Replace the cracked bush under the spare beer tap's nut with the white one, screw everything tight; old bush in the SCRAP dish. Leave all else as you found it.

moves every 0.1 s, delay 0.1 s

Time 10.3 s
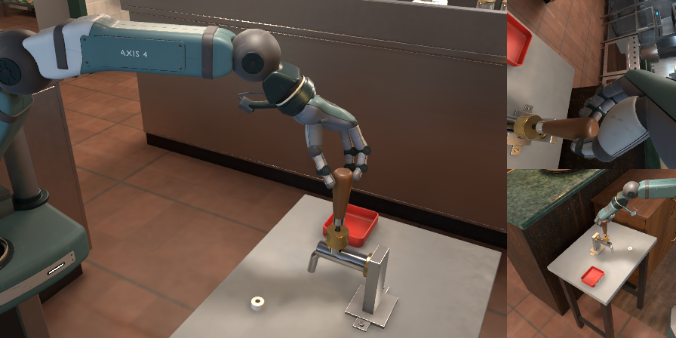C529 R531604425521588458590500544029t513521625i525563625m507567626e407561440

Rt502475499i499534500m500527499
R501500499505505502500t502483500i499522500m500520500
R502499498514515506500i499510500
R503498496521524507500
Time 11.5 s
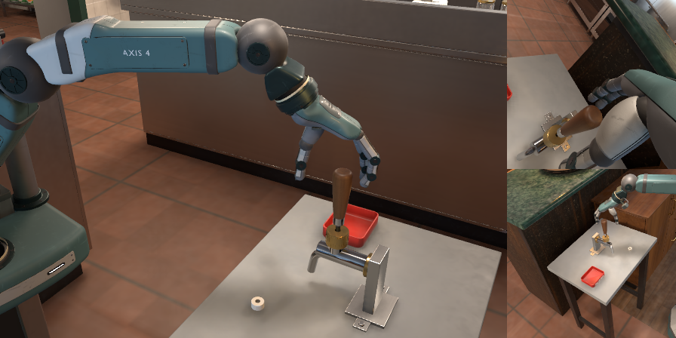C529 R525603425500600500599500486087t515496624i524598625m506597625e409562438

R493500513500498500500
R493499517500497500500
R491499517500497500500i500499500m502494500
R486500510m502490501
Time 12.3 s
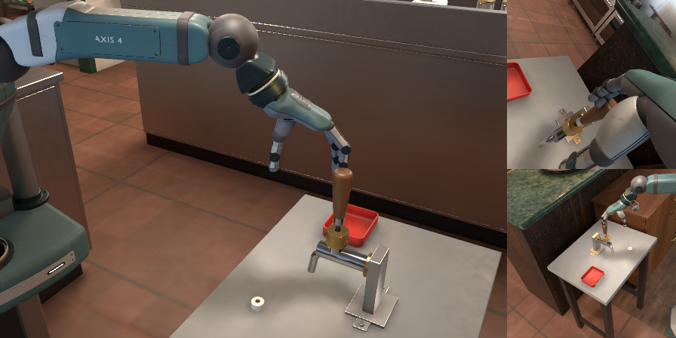C529 R516603431500600500599500489086t515496624i524597625m510596625e398556440

R499501474500505501500m497500500
R507502476500504501500m497503500
R514502481500503501500m498505500
R517502489i499508499m500505500
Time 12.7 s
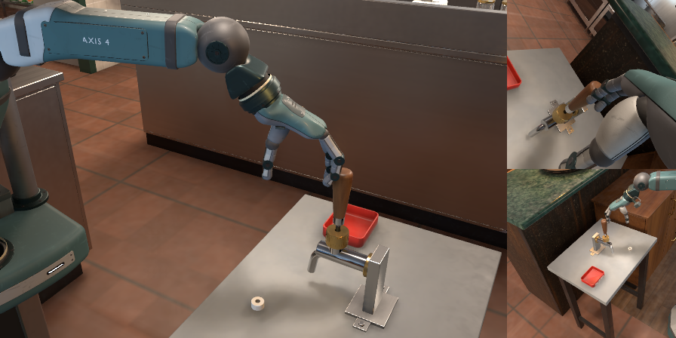C529 R514603423500600500599500484080t515496624i524590626m506591625e397556439

R519502497i500513498m501504500
R517502507500498500500i502516498
R513501517500497500500i503515497
R507500523500496500500m500501500
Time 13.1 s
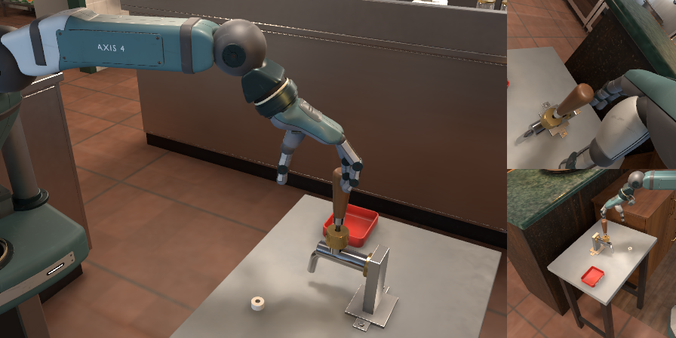C529 R520603420500600500598500482086t515496624i520597625m507596625e404559437

R502500525500495500500i504501500
R497500522499495500500i503497501
R492499519i501494502m502494501
R486499512500498500500i499493501m502490501
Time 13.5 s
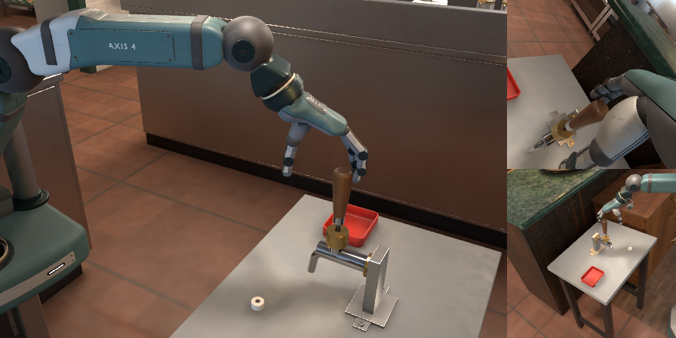C529 R522603428500600500599500488094t515496624i525604624m505605624e404559439

R482499502500500500500i499495501m500489501
R482499492500502500500m499488501
R485499483500503501500m497490501
R491500476500504501500m497494501
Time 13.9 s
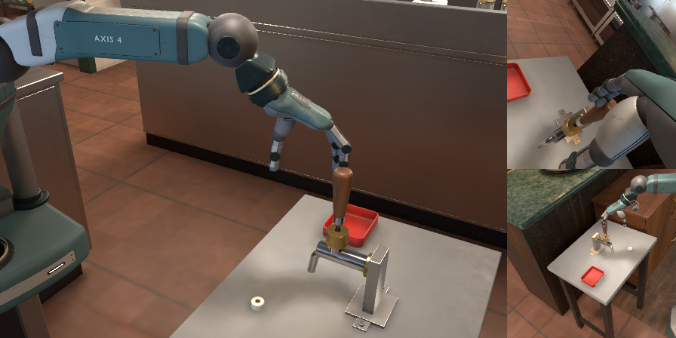C529 R516603432501600500599499489087t515496624i524598625m510597625e398556441

R499502473500505501500
R507503476500504501500m497503500
R514502481500503500500t500501500i499504499m498505500
R517502489i499508498m499506499
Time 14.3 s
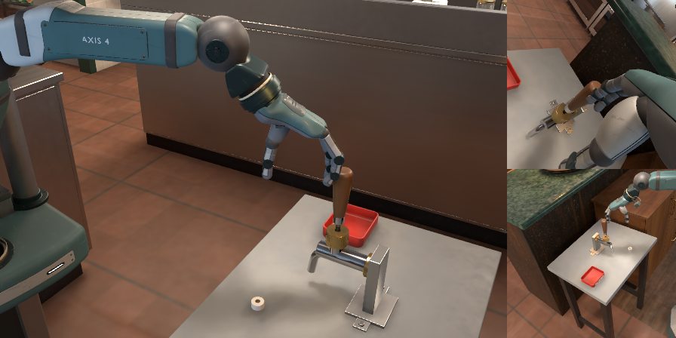C529 R514602423500600500599500484080t515496624i525590626m507591626e398556439

R518502498i500514498
R516502508500498501500i502517498m501502500
R513501517500497501500i503514498
R508500523500496500500i503507498
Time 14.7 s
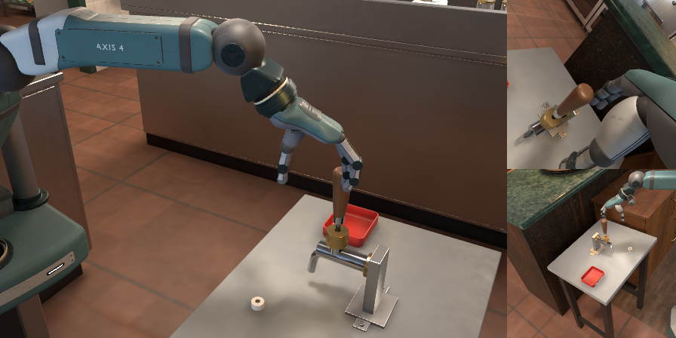C529 R520602420500600500598500482086t515497624i520598625m506597625e403559437

R503499525499495500500i503500500
R496499521499495500500i502496501
R492499519i501494502
R486499511i500494501m501491500
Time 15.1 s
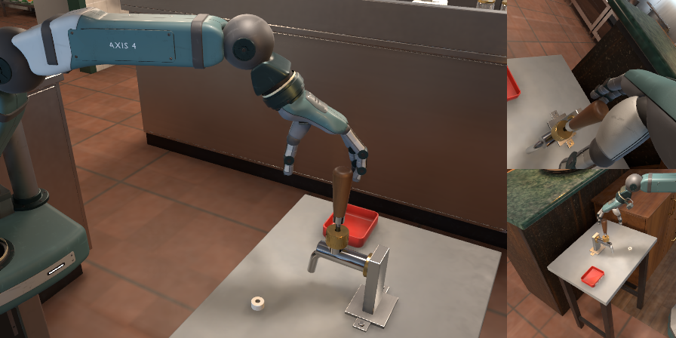C529 R522603429500600500599500488093t515497624i524604624m506605625e405559439

R482500502i499496501m500489500
R482500492500502500500m499489500
R485499482500504500500m497491500
R491499476500505500500i500499500m497495501
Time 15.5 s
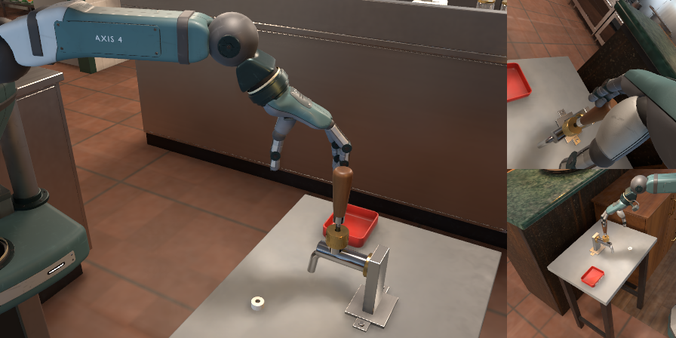C529 R516602432500600500599500489086t515497624i524598625m510597625e398556441

R499501474500505501500m497500501
R507503477500504501500m497502501
R513502480500503501500i499504499m498504500
R516502488i500509499m500505500
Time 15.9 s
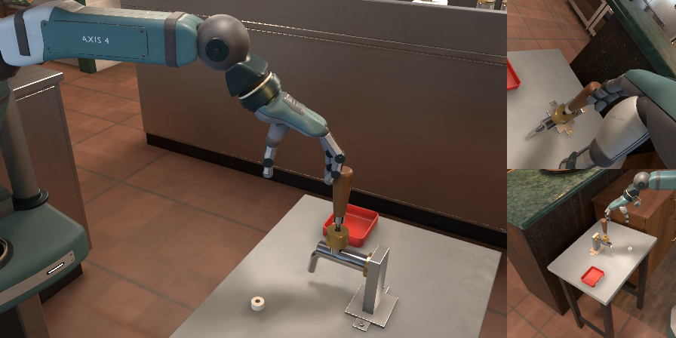C529 R514602423501600500599499484079t515496624i524590626m506592625e397556439

R518502497500500501500i501514498
R517502508500498500500i503515498
R513501517500497500500i503513497
R511500518500496500500
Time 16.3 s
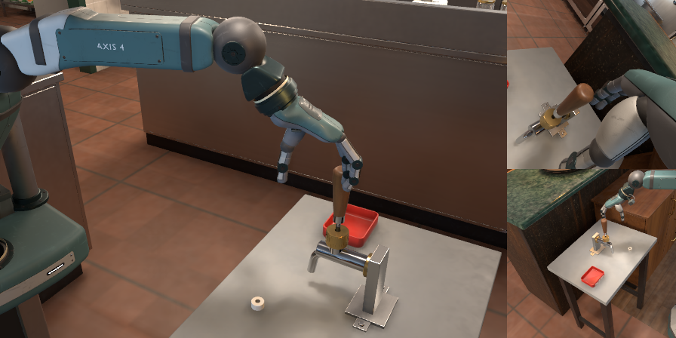C529 R520602420500600500598500482086t515496624i520599625m506597625e404559437

R513500511i504499500
R512500502i502496501
Ri500494502
hold
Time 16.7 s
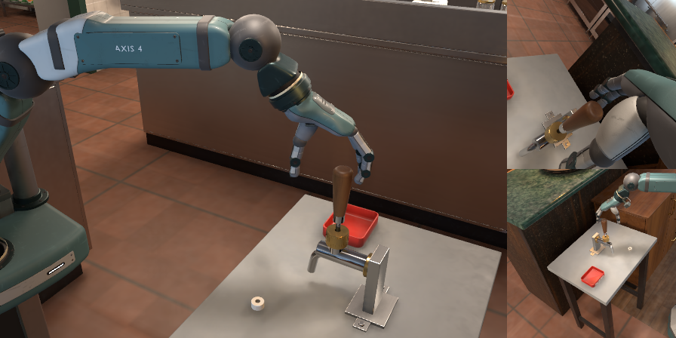C529 R525602425500600500599500486089t515497624i525603624m506597625e409562438

R499499500500500500500i499497501
Ri499498500
hold
R497500500
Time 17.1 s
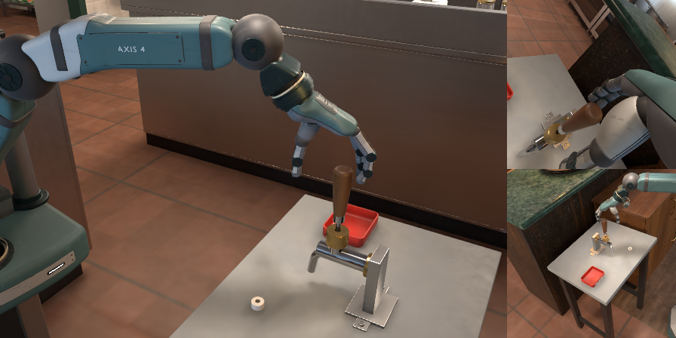C529 R525602425500600500599500486086t515497624i524597625m506597625e409562438

R491500501
R489500506500499500500
R492499513500498500500
R494500517500497500500
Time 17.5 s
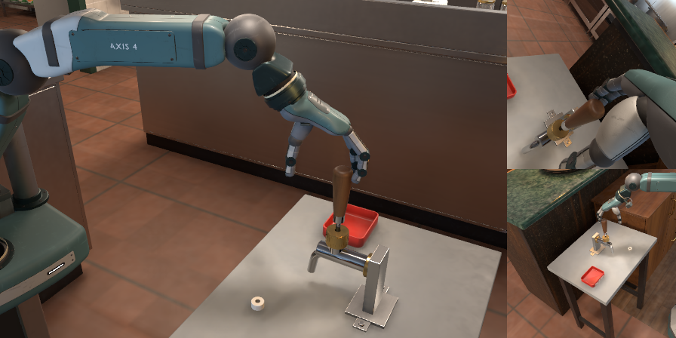C529 R522602426500600500599500486089t515497624i524599625m506601625e406560438

R491499517500497500500i500498501m501494500
R487499511m501491500
R483499503m500489500
R482499494500501500500m499489501
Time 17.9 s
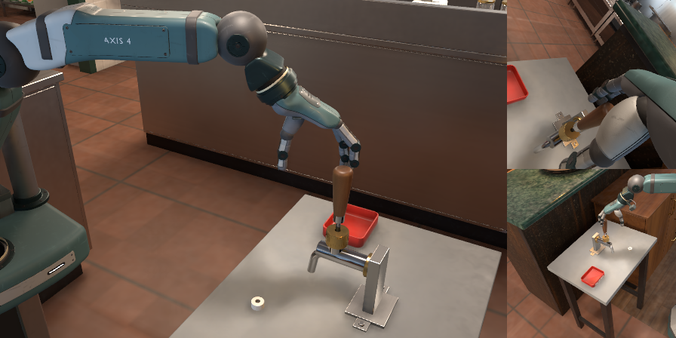C529 R519602432500600500599500490088t515497624i524597626m508603624e402558440

R484499485500503500500m497490501
R489500478501505500500
R496500477501505501500m499501500
R499501479500504501500m499505500
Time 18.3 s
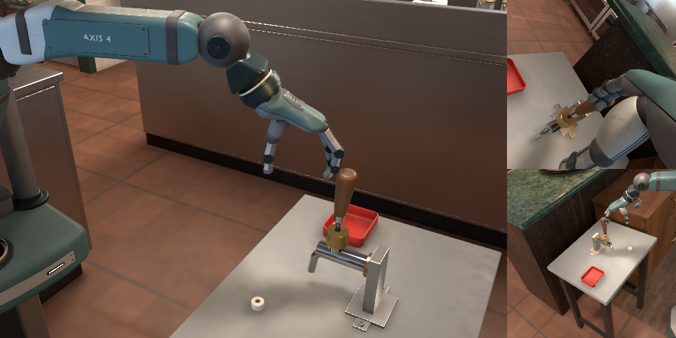C529 R513602427501600500599499485083t515497624i524597626m507591625e397555440

R497501483500503500500m500505500
R500500486500502500500m500503500
R511499486500502500500
R522501489
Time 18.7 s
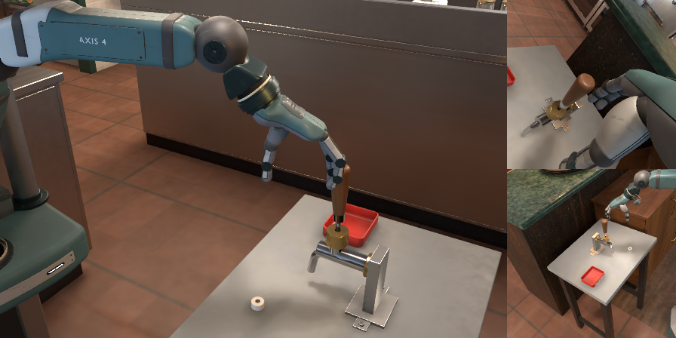C529 R513602420500600500598500482085t515496624i524597626m506597625e397555438

R526501498500499500500
R522499510500497500500
R517499520500496499500
R511500520500496499500
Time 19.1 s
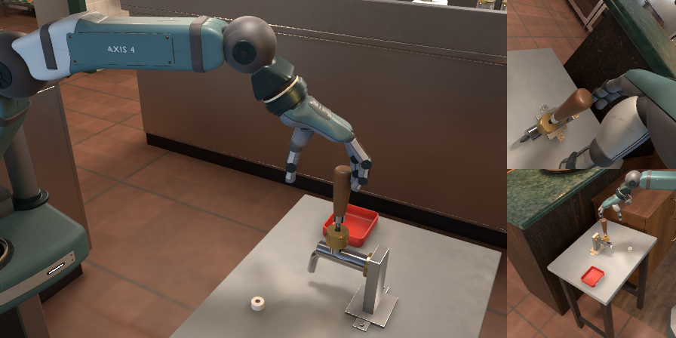C529 R523602421499600500599501483085t515496624i524597626m506597625e407561436

R505499512
R502500504
hold
hold
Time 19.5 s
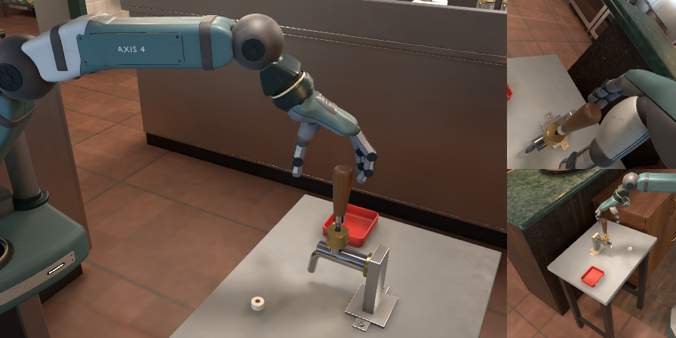C529 R525602425500600500599500486085t515497624i524597626m506597625e409562438

hold
hold
hold
hold
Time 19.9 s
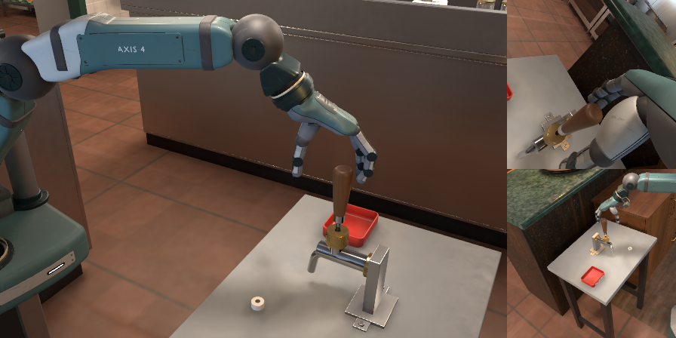C529 R525602425500600500599500486085t515497624i524597626m506597625e409562438

R505500499t500505500i500497500m500495500
R511501498t500513500i500490500m500488500
R515502498i500490499m500488500
R514502498t500512500i500491499m500488500
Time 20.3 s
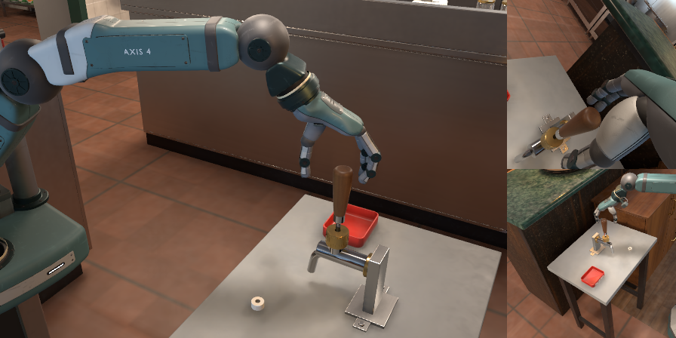C529 R528602425500600500599500486070t515505624i524590626m506589625e411564437

R508501499500500500500t500511500i500489500m500488500
R503500499t500511500i500487500m500488500
Rt500510500i500488500m500488500
Rt500509500i500488500m500488500
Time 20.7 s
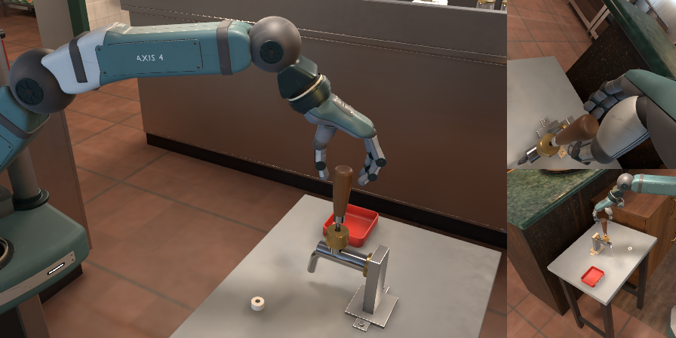C529 R531603424500600500599500486042t515518624i524576625m506574625e416567437

R500500500t500509500i500489500m500495500
Rt500508500i500495500m500495500
Rt500499500i500500499m500498500
Rt500504498i500498499m500495498
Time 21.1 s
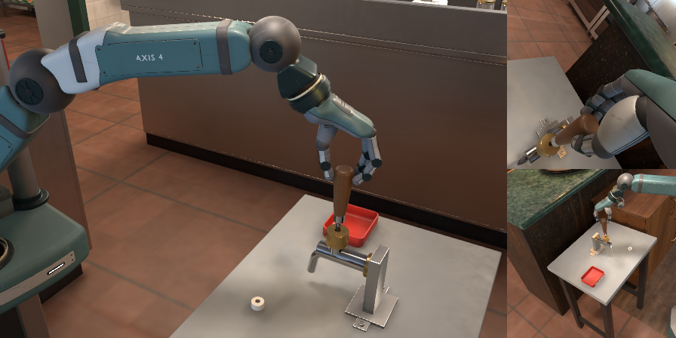C529 R531602424500600500599500486027t515525625i524567626m506567626e416567437

Rt501509497i499495499m500494497
Rt501511497
R500499500t501508499i500497500m500496499
R500493500t500507499i500497499
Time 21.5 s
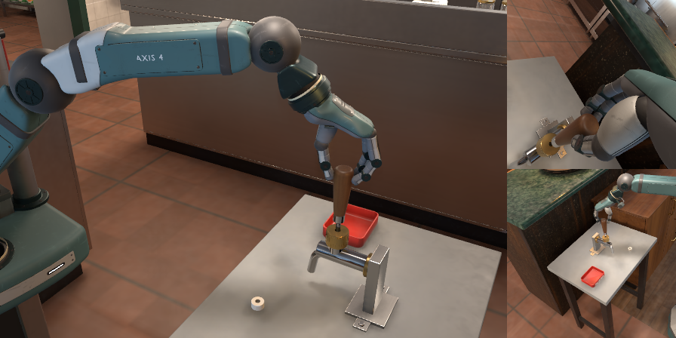C529 R531603424500600500599500486026t515525624i523566625m506565625e416567437

R499487501
R496485504500499500500
R491488509
R486499516500498500500t500509498m500495498
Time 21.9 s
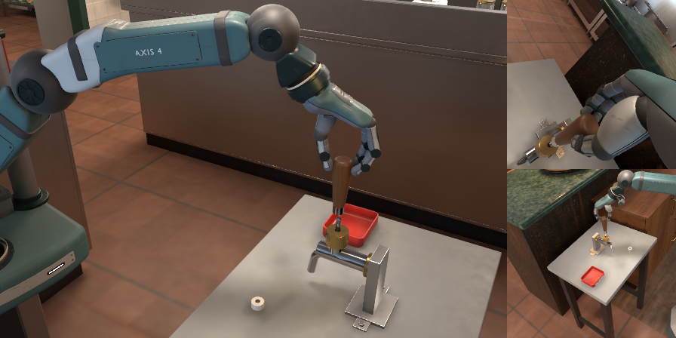C529 R530598425500600500599500487026t515525624i524565625m506565625e416568437

R483512522500497500500i499496499
R480524526500496500500t501511498i499494499m500493498
R478532527500495500500t501512497
R476537528500495501500t501513497m500493498
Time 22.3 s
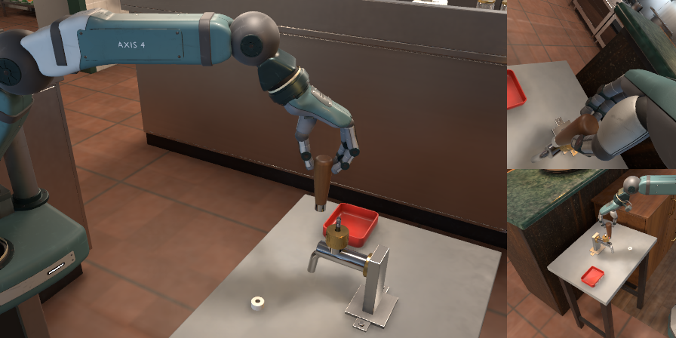C529 R523604434500600500600500491025t515525624i524565625m506565625e407561440

R477541528500495501500
R479543527500495500500
R481544525500496500500
R483543522500496500500
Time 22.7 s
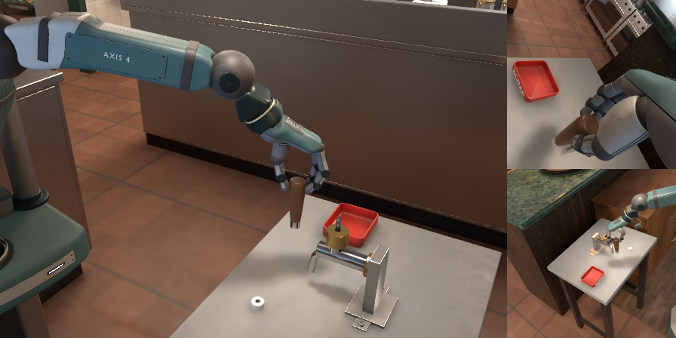C529 R514621445500600500600500498025t515525624i524565625m507565626e398556443

R486542517500497500500
R491536512
R495529507
R498521503500500501500
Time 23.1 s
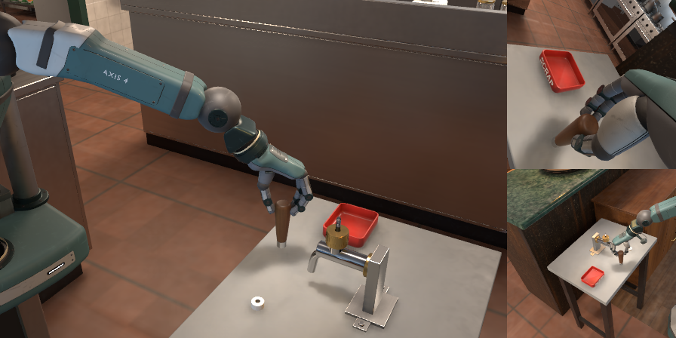C529 R509637451500600500600500502025t515525624i524565625m507565626e397555445

R499515501
R500507500500500500500
hold
hold
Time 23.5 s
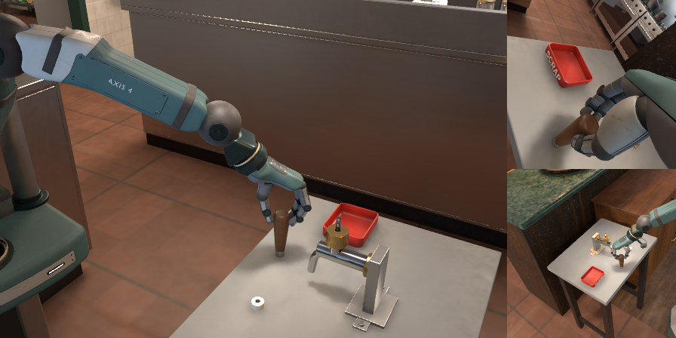C529 R509642452500600500600500502025t515525624i524565625m507565626e399556445

hold
R500500500500500499500t500507499i500497499m500496499
Rt500499500i500499500m500499500
R500501500500500499500t500498500i500502500m500502500
Rt500496500i500505500m500504500
Rt500491500i500513500m500514500
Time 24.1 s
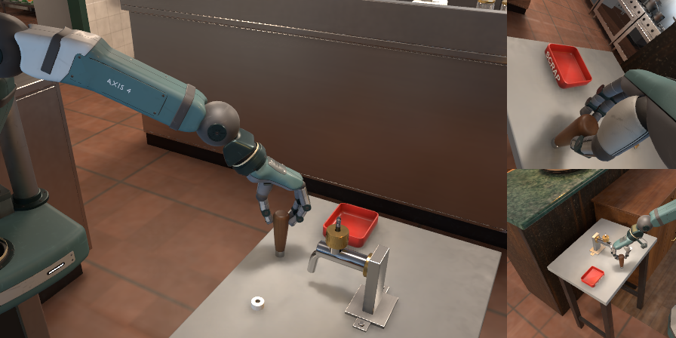C529 R509642452501600500600499502028t515523624i524565625m507566626e398556445

Rt500485500i500518500m500519499
Rt500489500i500514500m500514499
R500497500500501498500t500498500i500504500m500503500
R498489500502503493500t500501500i499500500m500499500
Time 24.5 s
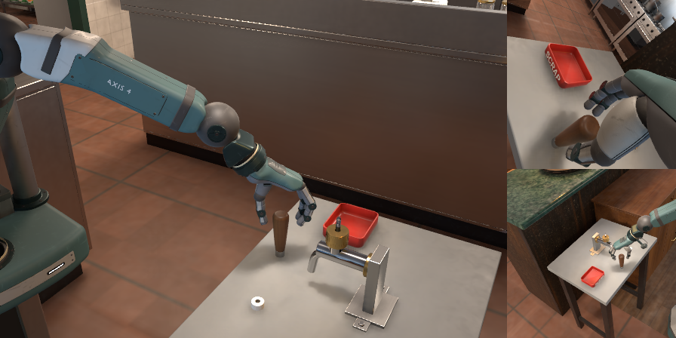C529 R509642452501600500600499502058t515510625i524582625m507583625e398556445

R498480498504505488500i500499500
R498471496506507484500
R502466492506507483500
R509463484506508484500
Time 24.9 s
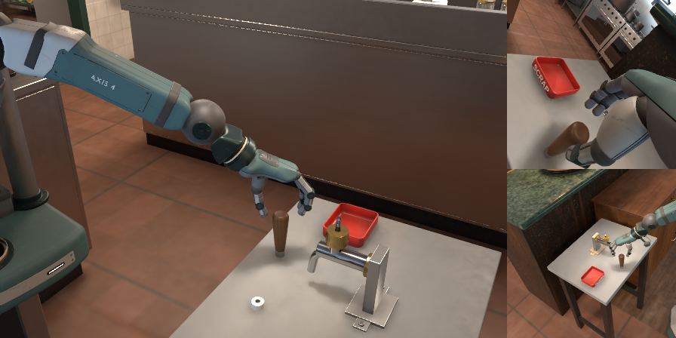C529 R509635451516599505599484496056t515511624i524582625m507582625e391553445

R516463476506509487500
R522465471506510491500
R524468467506510495500
R527475465506510497500
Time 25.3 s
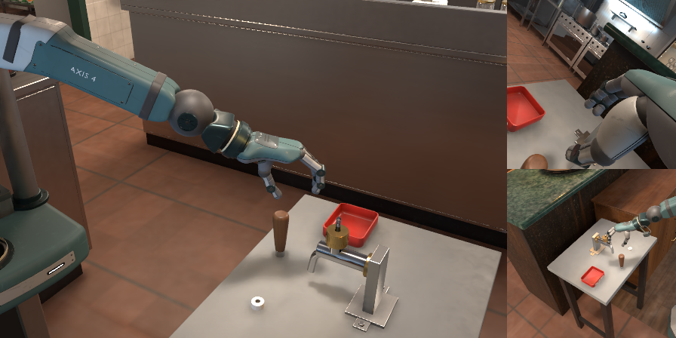C529 R516620443535593509593467481056t515511624i524582625m507582625e387551443

R528484463506510499500
R526496466507510504500
R522508472509510509500
R516523480509509513500
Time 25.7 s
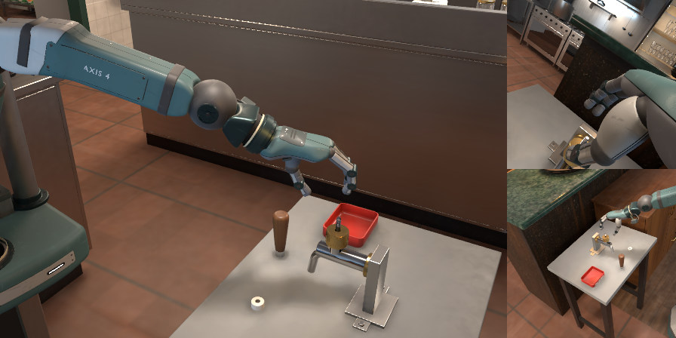C529 R526613429537592513589470465056t515511624i524582625m507582625e395554440

R510532487509508514500
R505534493509507515500
R502530496508507512500
R500524498507507506500
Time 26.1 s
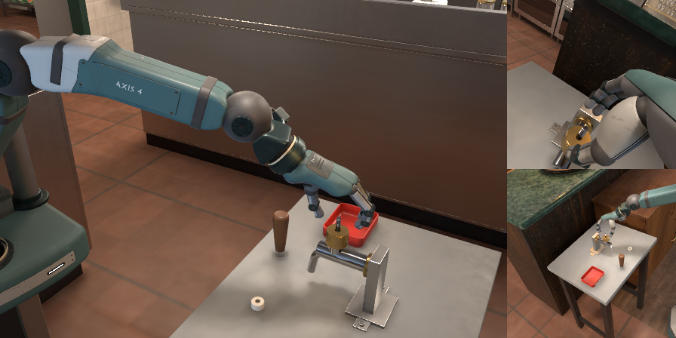C529 R531624424520595522588492452056t515511624i524582625m507582625e407561437

R499516499505506500500
R499508499
hold
hold
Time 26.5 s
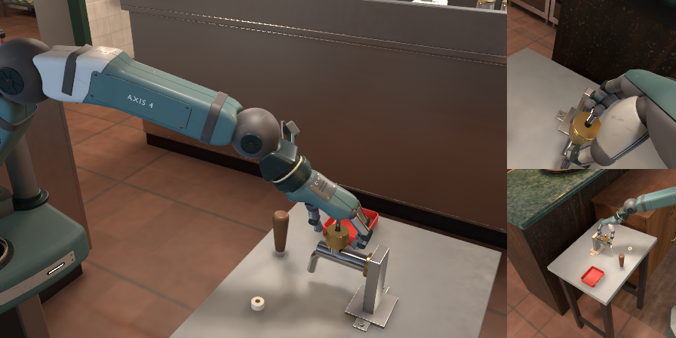C529 R531631424518594528584500445056t515511624i524582625m507582625e410563436

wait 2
Rt500502500i500498500m500498500
R500500500499499501500t500512500i500488500m500488500
hold
R500500500501501500500t500511500i500488500m500488500
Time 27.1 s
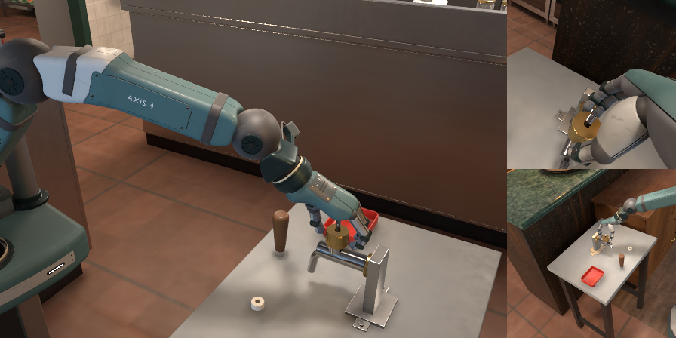C529 R531631424517595527584500446043t515517625i524576626m507575625e410563436

Rt500507500i500494500m500495500
Rt500498500i500494500m500495500
Rt501505499i499497499m500497499
Rt501516496i499493498m499492497
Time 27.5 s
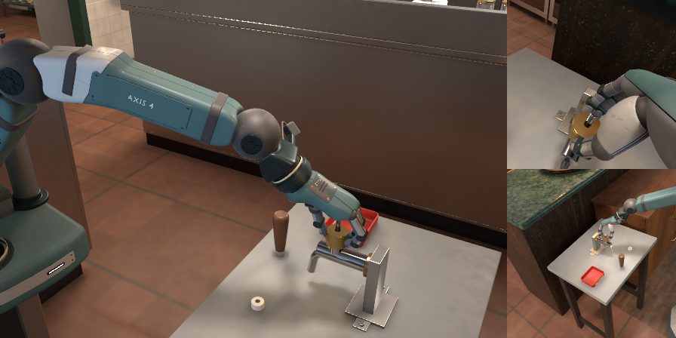C529 R531631424518594528584500445033t515520625i524568626m507569626e410563436

Rt502527492i498489496m499489495
Rt502528491i498488496m499488495
Rt502528491i498486496m500486495
hold
R500499500498497501500
R501499501493491503500
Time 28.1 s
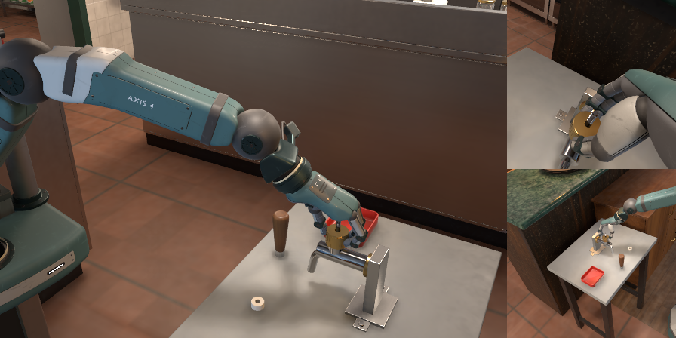C529 R531632424518594528584500445030t516523624i524567625m507568625e410563436

R502499502490487505500
R502499502489485505500
R501499502489485505500
R501499502489485504500
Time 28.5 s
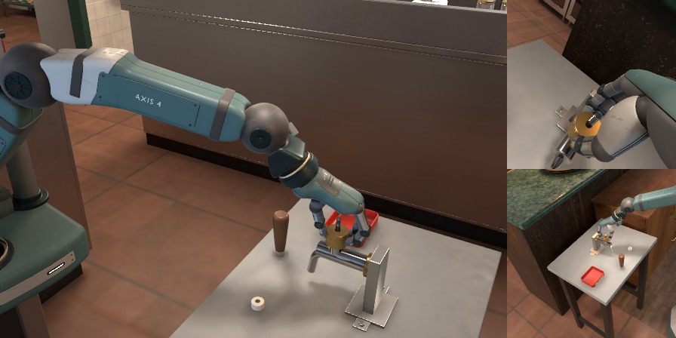C529 R531631424508598517592500461030t516523624i524567625m507568625e412565436

R501499502489485503500
R501499502489485503500
R501499502489484502500
R501500501489484502500
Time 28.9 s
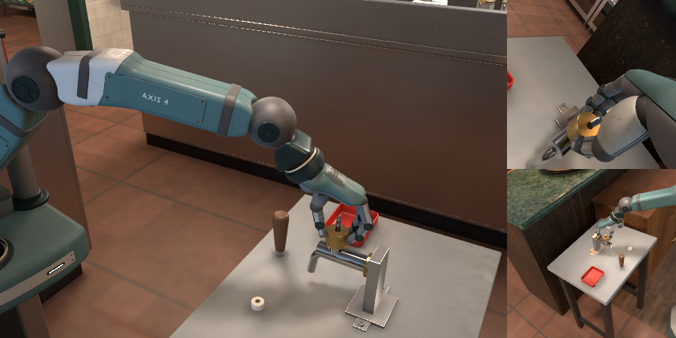C529 R531631424501600503598500482030t515523624i524566625m507568626e415566437

R500500501489485501500
R500500501489485500500
R500500502489485499500
R499500502489485499500
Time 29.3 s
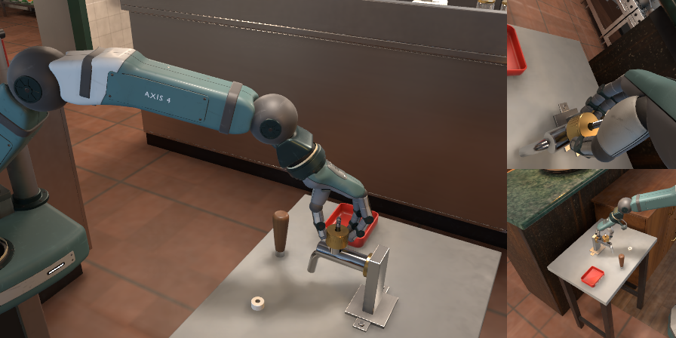C529 R531631425501599487600500504030t516522624i524566625m507567626e415567438

R499500501488485499500
R499500501488485498500
R499500501488485497500
R499501501488486496500
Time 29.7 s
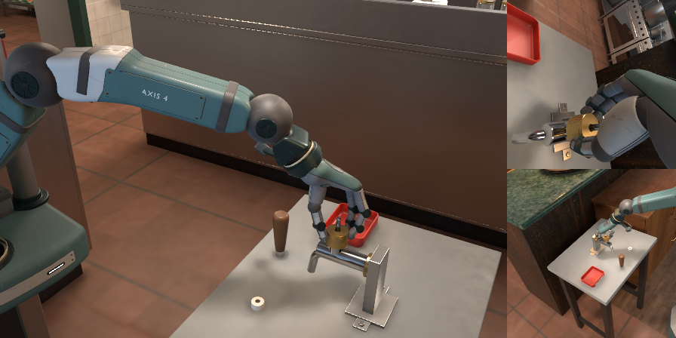C529 R531631425507596472597500525029t516522624i524566625m507567626e414565439

R499501501488486496500
R498501501487486495500t500529491i498488497
R499501500490489496500
hold
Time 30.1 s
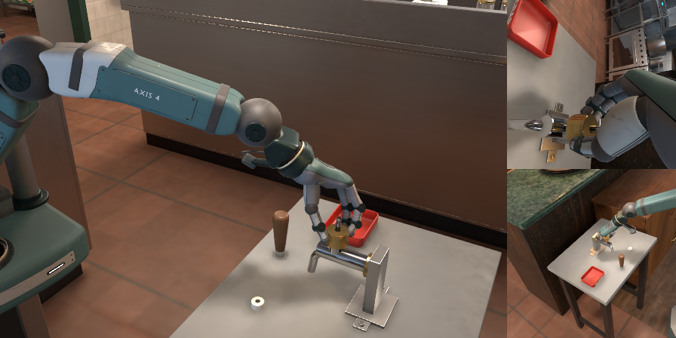C529 R531631425520589459590500543030t516522624i524566625m507567626e410563440

hold
R500500499500500499500
hold
hold
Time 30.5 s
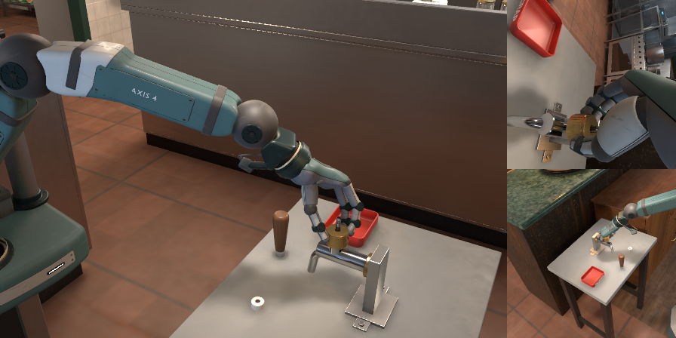C529 R530631425522588457589500545030t516522624i524566625m507567626e409562440

hold
R501500498501501501500t500515497i499494499m499493497
Rt501500500i500500501m500499500
R501500498501501501500t500498500i500502500m500502500
Rt500497500i500504500m500505500
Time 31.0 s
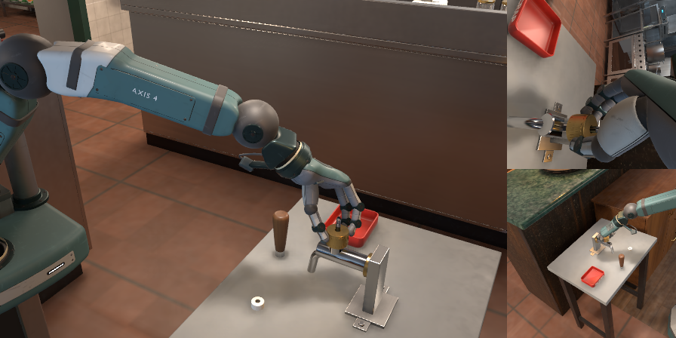C529 R531631425521588458590500544031t516521625i524567626m506568626e410563440

Rt499492499i500511499m500512499
Rt499479499i500524499m500522499
Rt499477500i500526500m500525500
Rt500484500m500517500
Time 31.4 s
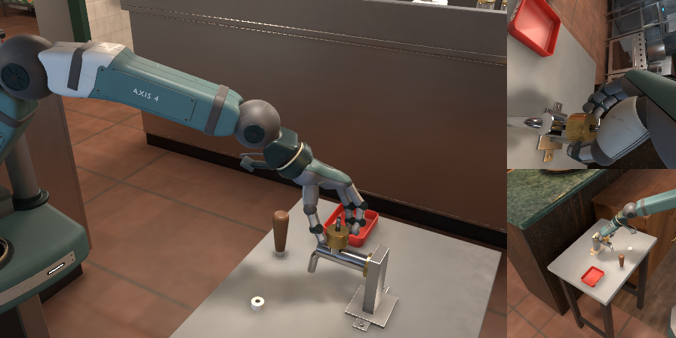C529 R531631425520589458590500544054t515511624i524579625m507581626e410563440

R500499499504505501500t500494500
R502498498513514505500
R503498497520523507500
R503498496523527506500
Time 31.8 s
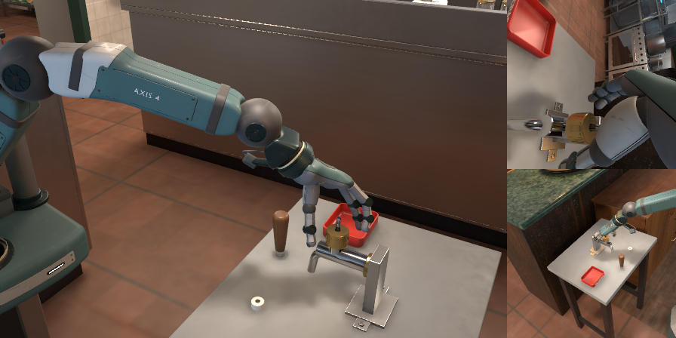C529 R531631425515592464593499536087t515496624i524597626m507597626e411564439

R501498495522528504500
R501498495521529501500
R496499497517524500500
R486499500510513500500
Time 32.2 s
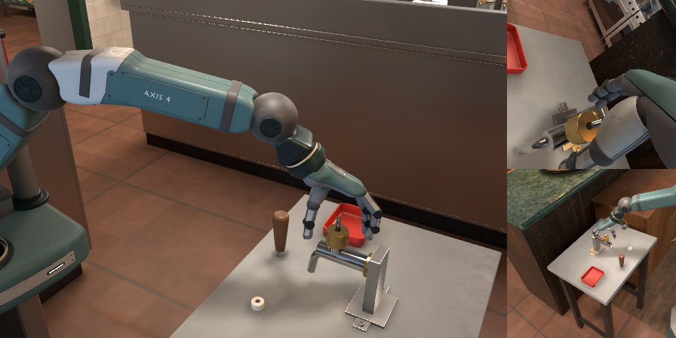C529 R531631424500600492600500498087t515496624i524597626m507597626e415567437

R480498502503504500500
R482499502
R488500505500499500500
R493500514500498500500
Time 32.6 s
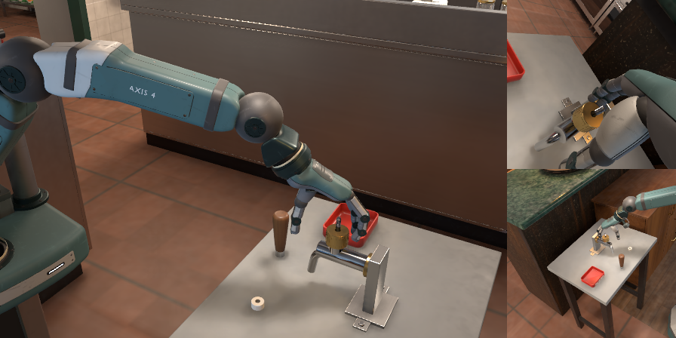C529 R525630425500600500599500486087t515496624i524597626m507597626e409563438

R492499520500496500500
R488499520m500496500
R483499513
R479500502m500492500
